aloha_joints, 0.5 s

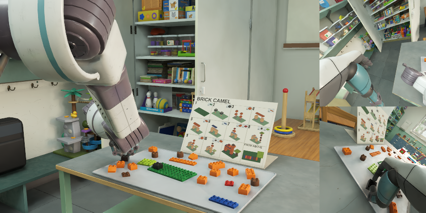R joints 64 -2 -48 56 -3 -113 118, 789 -19 32, 1 -4 -100, 8 -100 4, 6, tips 24 38 133, 27 76 135, 9 54 83. L joints 94 51 -59 118 54 -106 73, 683 237 465, 0 0 -100, -93 -37 0, 119, tips 22 14 152, 30 -130 154, 6 -130 154. Torso joints 520. Camera -559 -514 522, 96 23 -18, 24 -97 -1
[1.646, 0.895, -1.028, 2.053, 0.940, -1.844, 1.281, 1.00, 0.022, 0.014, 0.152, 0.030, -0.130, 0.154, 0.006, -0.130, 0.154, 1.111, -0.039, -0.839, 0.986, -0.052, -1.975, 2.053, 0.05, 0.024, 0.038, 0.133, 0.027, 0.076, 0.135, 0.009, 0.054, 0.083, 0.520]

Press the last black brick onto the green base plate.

[1.646, 0.896, -1.028, 2.053, 0.941, -1.843, 1.281, 1.00, 0.022, 0.014, 0.152, 0.030, -0.130, 0.154, 0.006, -0.130, 0.154, 1.029, 0.224, -0.918, 1.397, 0.001, -1.979, 1.811, 0.00, 0.025, 0.045, 0.131, 0.028, 0.069, 0.132, 0.009, 0.056, 0.079, 0.520]
